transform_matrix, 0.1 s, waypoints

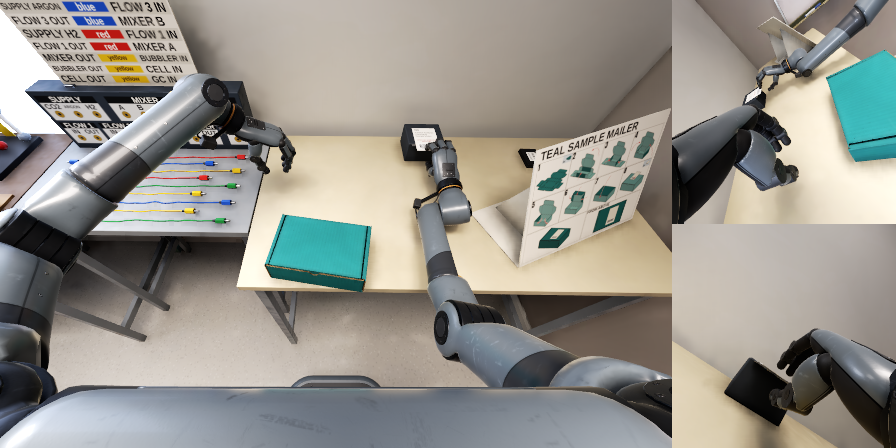R 762 -291 934, 86 1 -51, 51 0 86, 31, tips 17 23 123, 26 71 125, 6 70 125, -15 71 121. L 620 154 1022, 1 -4 -100, -25 97 -4, 31, tips 17 -23 124, 26 -71 125, 6 -71 125, -15 -71 121. Base. Head 0 55. Camera 122 0 1483, 57 0 -82, 0 -100 0
right matrix: -0.007 0.506 0.863 0.762 1.000 0.002 0.007 -0.291 0.001 0.863 -0.506 0.934; gripper: 0.031; thumb: 0.017 0.023 0.123; index: 0.026 0.071 0.125; middle: 0.006 0.070 0.125; ring: -0.015 0.071 0.121
left matrix: -0.968 -0.252 0.006 0.620 -0.252 0.967 -0.036 0.154 0.003 -0.037 -0.999 1.022; gripper: 0.031; thumb: 0.017 -0.023 0.124; index: 0.026 -0.071 0.125; middle: 0.006 -0.071 0.125; ring: -0.015 -0.071 0.121
base: 0.000 0.000 0.000
head: 0.002 0.961

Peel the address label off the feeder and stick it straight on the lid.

right matrix: -0.007 0.506 0.863 0.777 1.000 0.002 0.007 -0.291 0.002 0.863 -0.506 0.934; gripper: 0.026; thumb: 0.017 0.025 0.123; index: 0.026 0.068 0.125; middle: 0.006 0.069 0.125; ring: -0.015 0.068 0.121
left matrix: -0.968 -0.252 0.006 0.619 -0.252 0.967 -0.036 0.154 0.004 -0.037 -0.999 1.021; index: 0.026 -0.070 0.125
base: 0.001 0.000 0.000
head: 0.013 0.959
